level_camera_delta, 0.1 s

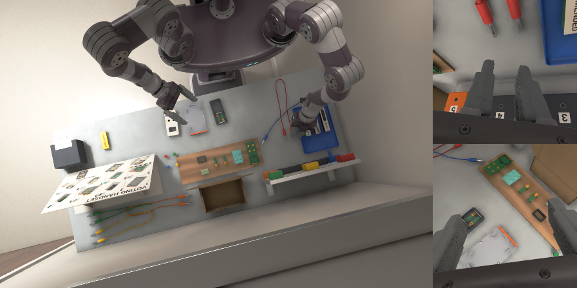R -98 1108 224, 66 63 -41, -35 -23 -91, 94. L 371 1305 155, -11 87 -48, 98 0 -22, 26. Base. Camera 1396, 1 100 9, 100 -1 0

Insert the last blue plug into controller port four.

R500500500500500500500 L450503522496517502500
